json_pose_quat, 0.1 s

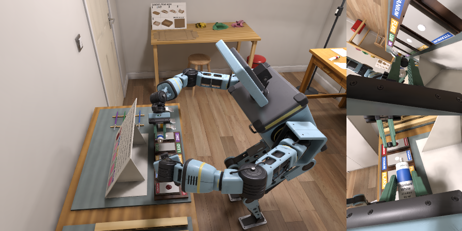R 642 -18 142, 10 78 -62, 99 -13 0, 33. L 629 121 128, -14 -79 -59, 97 1 -24, 17. Base. Camera 736 840 972, -15 -77 -63, -98 20 -1
{"right": {"position": [0.642, -0.018, 0.142], "rotation": [0.289, -0.677, -0.593, -0.328], "gripper": 0.033}, "left": {"position": [0.629, 0.121, 0.128], "rotation": [0.233, 0.588, 0.671, -0.386], "gripper": 0.017}, "base": [0.000, 0.000, 0.000]}

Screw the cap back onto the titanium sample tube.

{"right": {"gripper": 0.031}, "left": {"position": [0.637, 0.102, 0.138], "rotation": [0.201, 0.462, 0.720, -0.478], "gripper": 0.014}}
